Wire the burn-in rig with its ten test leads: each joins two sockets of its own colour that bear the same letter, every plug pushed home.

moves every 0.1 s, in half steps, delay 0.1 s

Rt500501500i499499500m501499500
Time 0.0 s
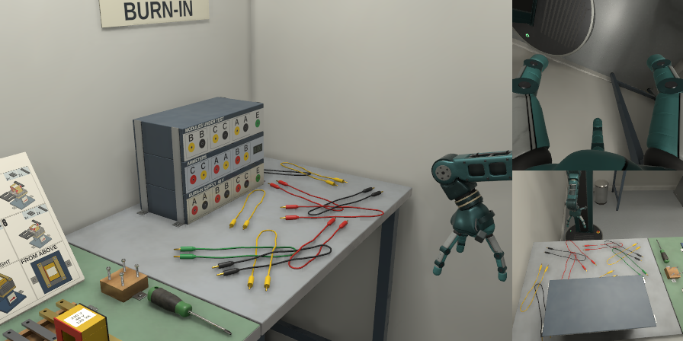C520 R629666526500600500424500566148t500416653i573542653m427542653e661581499

Rt500507501i492495501m508495501
Rt500526506i475485506m525485506
Rt500540507i473485505m527485505
Rt500540503i473485502m527485502
Rt500544494i474485498m526485498
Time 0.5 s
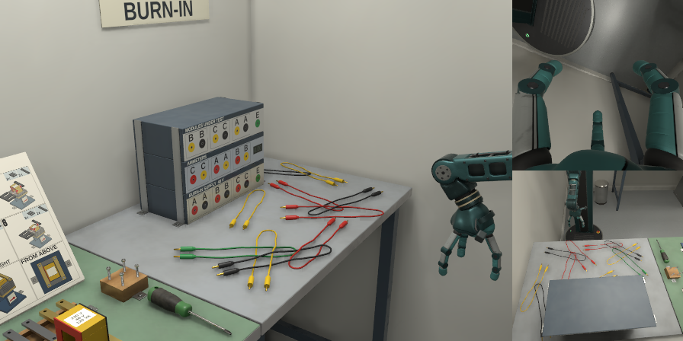C520 R629666526500600500424500566103t500442659i552530657m448530657e661581499

Rt500545484i474485496m526485496
Rt500542475i480489495m520489495
Rt500536469
Rt500528470
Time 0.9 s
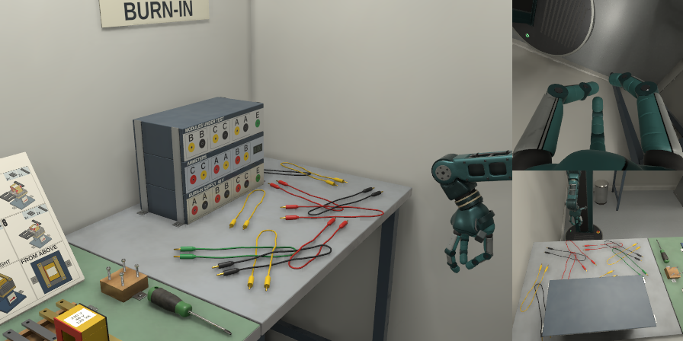C520 R629666526500600500424500566017t500500644i522513654m478513654e661581499

Rt500519477
Rt500509486
Rt500502491
hold
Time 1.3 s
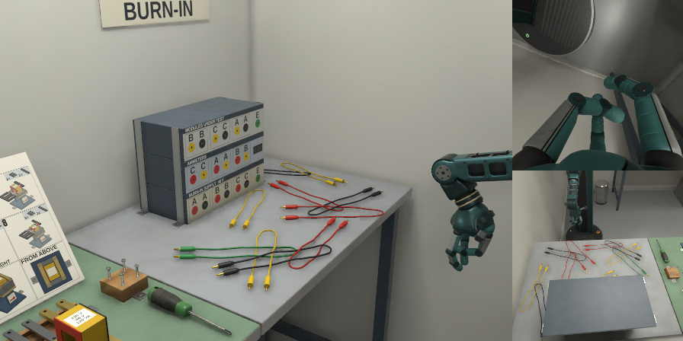C520 R629666526500600500424500566030t500529611i517510652m483510652e661581499

R491492508506500506500t500500496
R477478519514500515500t500500497
R469466527519500523500
R467456530522500527500
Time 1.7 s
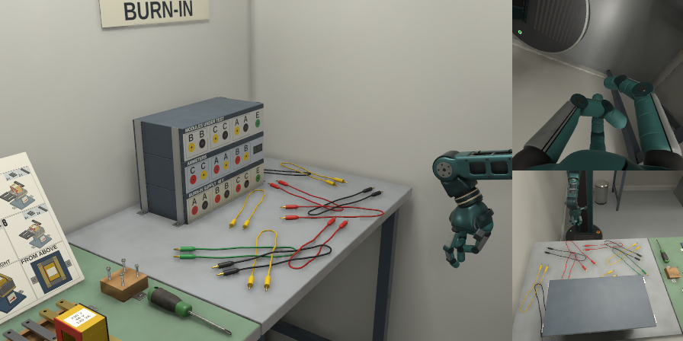C520 R626664529495600505425493565030t500529605i517510652m483510652e663582497

R469448529523500528500
R469444527524500527500
R472440523523500525500t500500501
R475436521522500524500
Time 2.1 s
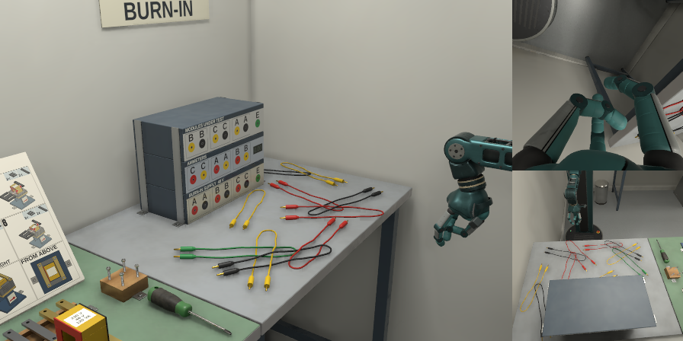C520 R619653535475594522429467562030t500529604i517510652m483510652e670583491

R480434517519500523500t500500502
R485434514519500523500
R490438511518500521500
R491444508516500518500
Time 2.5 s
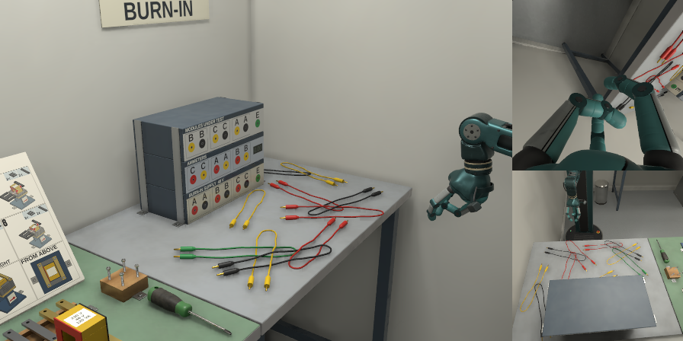C520 R614640539461585534436448556030t500530606i517510652m483510652e676584486

R493460504510500512500
R497482502
hold
hold
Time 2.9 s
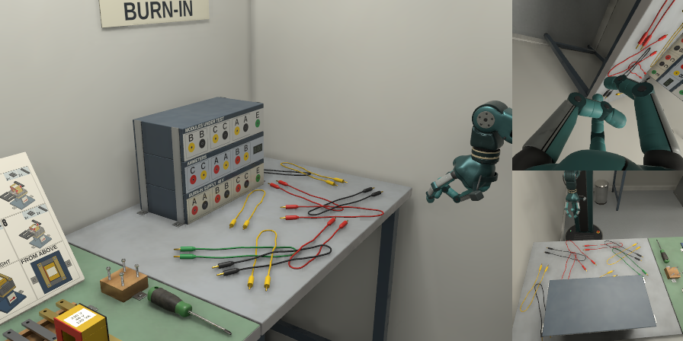C520 R612629541451577542442436550030t500530606i517510652m483510652e679584483

hold
B501500505
B505500516
B509500532
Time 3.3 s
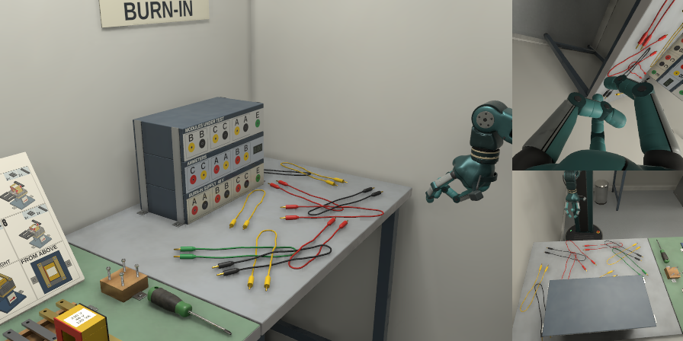C520 R612629541451577542442436550029t500529606i517510652m483510652e679584483

B513501547
R496502500 B516501559
B519501565
B520501568
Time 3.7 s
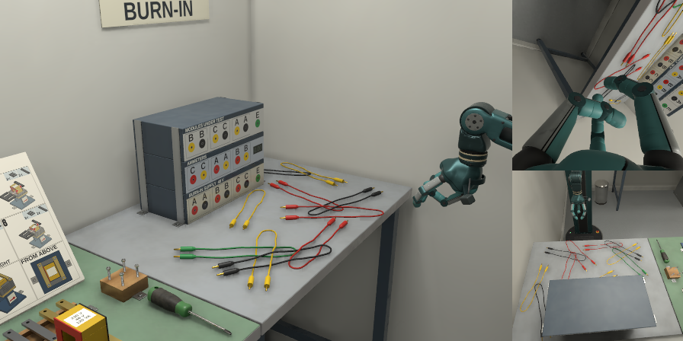C520 R600629533446577535436436542030t500530606i517510652m483510652e674584484

R499500498 B519501569
B518501565
B516501556
B512501544
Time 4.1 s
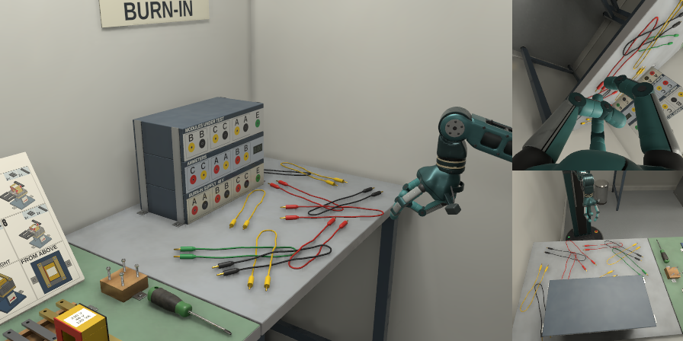C520 R582629517440577523429436528029t500529606i517510652m483510652e665584485

B508501530
R502498502 B504500514
R504498503 B506500503
B515500499
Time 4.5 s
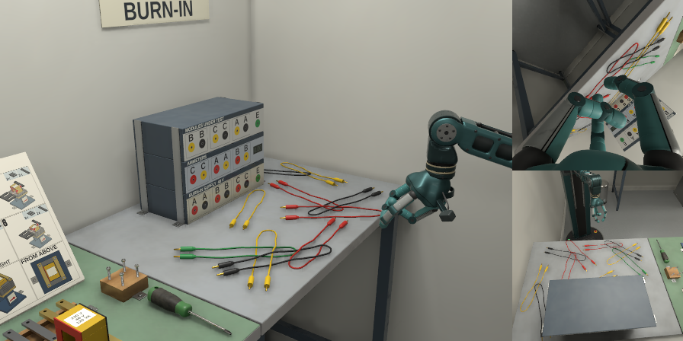C520 R574629509438577517426436521030t500530606i517510652m483510652e660584485

B529500499
B542500499
B552500499
B558500499
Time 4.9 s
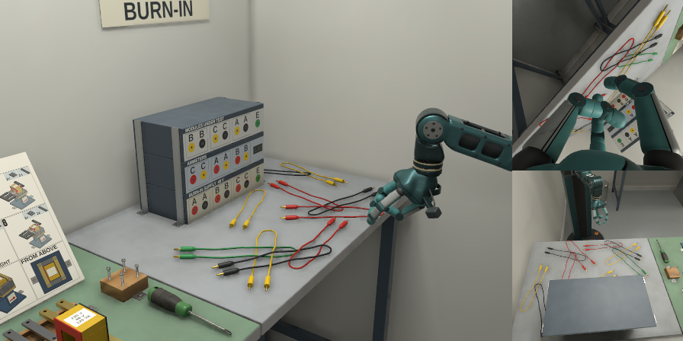C520 R565628512438576517427435521030t500529606i517510652m483510652e649583488

R496502500 B560500499
B559500500
B554500500
B547500500
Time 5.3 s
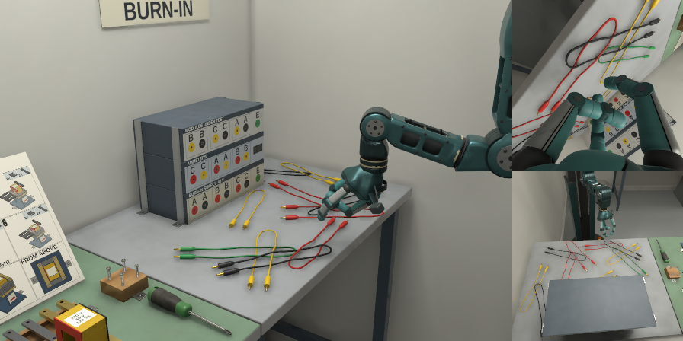C520 R539629520438577517426436521030t500529606i517510652m483510652e624584495

B536500500
B523500500
B509500499
B503500491
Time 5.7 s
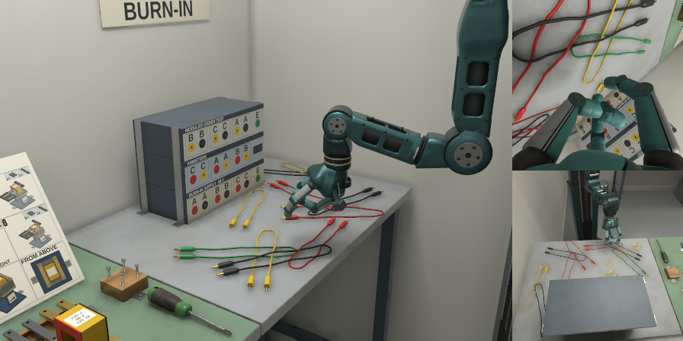C520 R522630524439577517426436521030t500530606i517510652m483510652e608584500

B505500476
B511500458
B515499444
R491506506 B518499436
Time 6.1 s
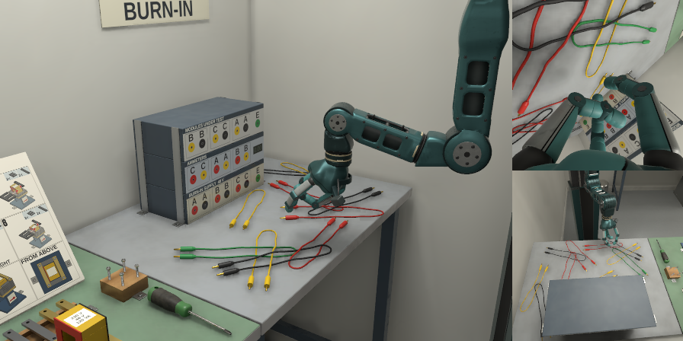C520 R524628531439576522428435526029t500529606i517510652m483510652e606583502

R495504505 B519499435
B517499439
B514500447
R506496498 B510500461
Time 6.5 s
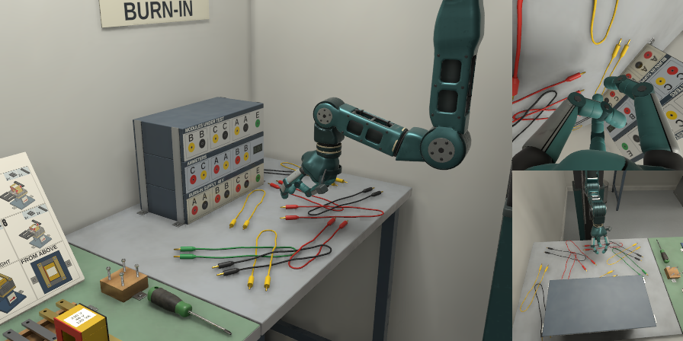C520 R524629554445577533434436539030t500530606i517510652m483510652e600584508

R501498497 B506500478
hold
R498500496
hold
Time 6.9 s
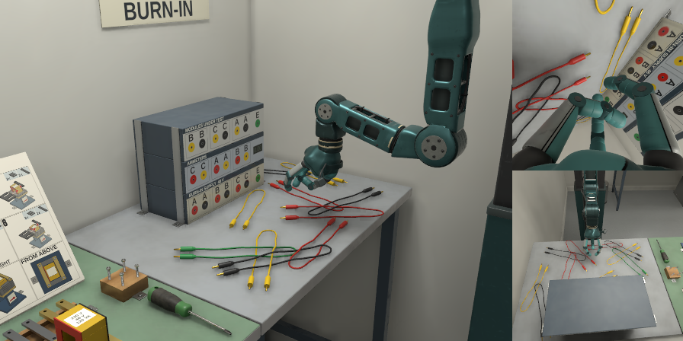C520 R526629562447577537438436545029t500529606i517510652m483510652e599584510

hold
hold
hold
hold
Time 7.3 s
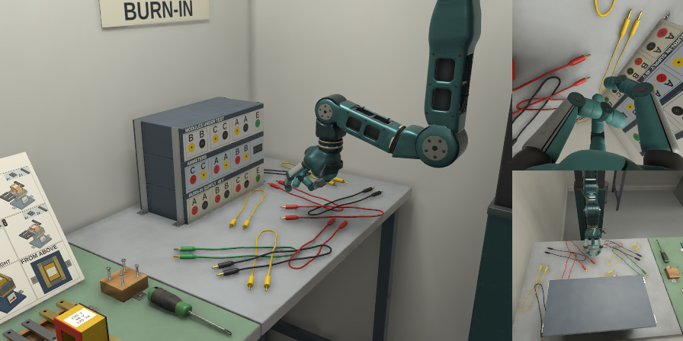C520 R526629561447577537437436544030t500530606i517510652m483510652e599584510

R503504519499492498500
R507508537497484495500
R508516547495472489500
R507524550493460486500
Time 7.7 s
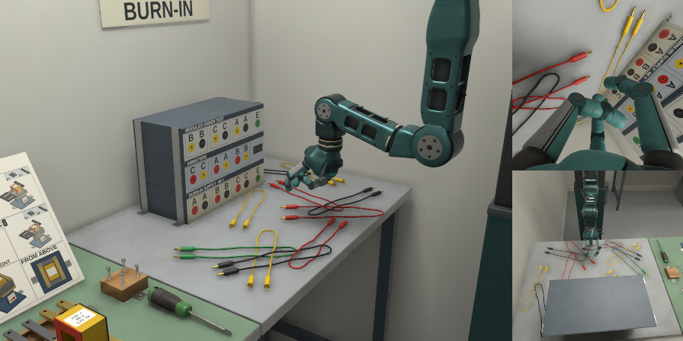C520 R527630564447577534435437542030t500529606i517510652m483510652e596584512

R507526550494454483500
R507528546496454482500
R505530542498456483500
R504532540499460485500
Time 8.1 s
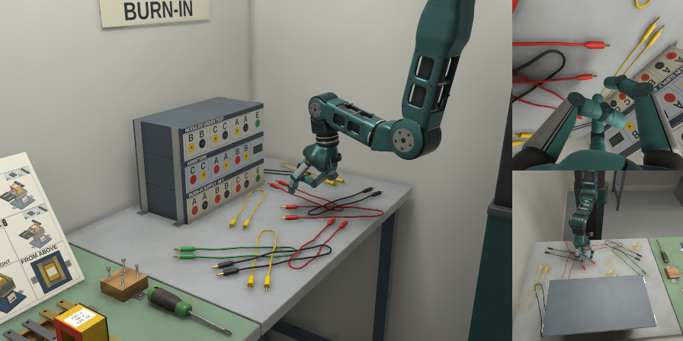C520 R528636575449585512417447519030t500529606i517510652m483510652e587583522

R504532530499472489500
R502530517499486494500
R501518506501494497500
hold
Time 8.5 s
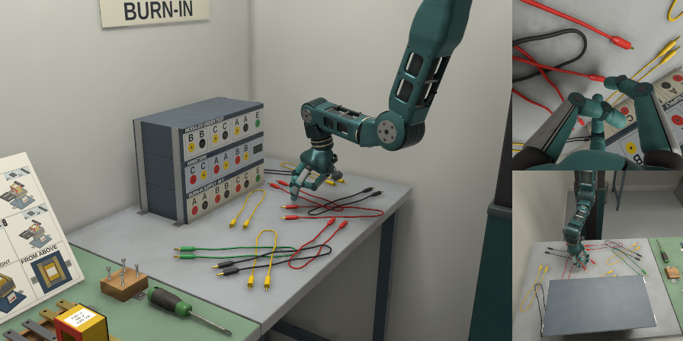C520 R529643582454589500411454501030t500530606i517510652m483510652e581581530

hold
hold
R498516501
R498530501
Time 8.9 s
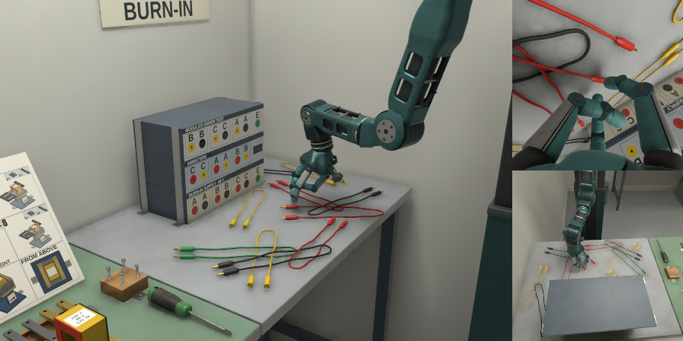C520 R529644582455589500411455500029t500529606i517510652m483510652e581581530

R498528501
R500518500
R500510500
hold
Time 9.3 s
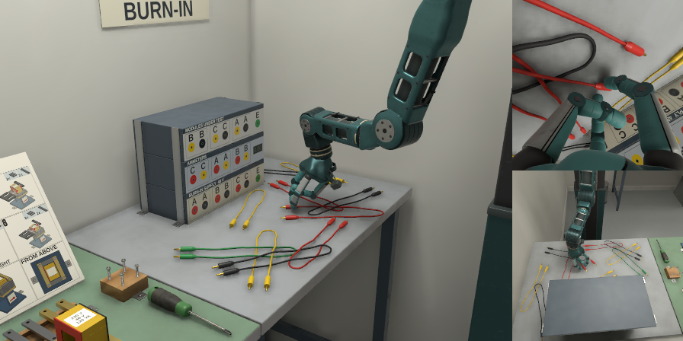C520 R529649582455589500411455500030t500530606i517510652m483510652e581580531

R500502500
hold
hold
hold
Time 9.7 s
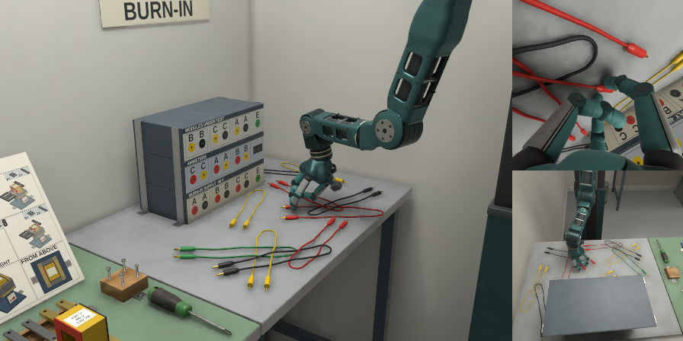C520 R529650582455589500411455500029t500529606i517510652m483510652e581580531

R501500497500502500500
R503500496500504500500
R503498496500504500500
R502498499
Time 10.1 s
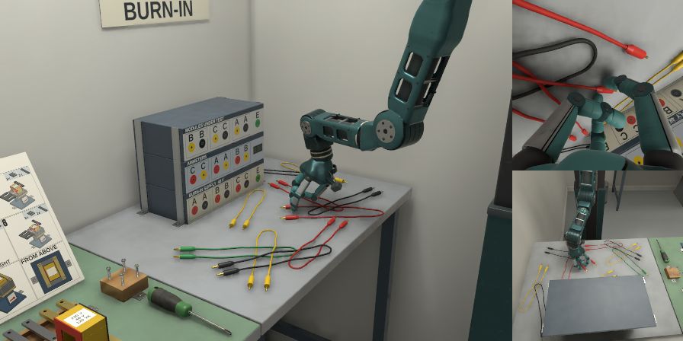C520 R530650581455589501411455501030t500530606i517510652m483510652e581580531

hold
hold
R499502503500496500500
R497502504500494500500
R497500504500496500500
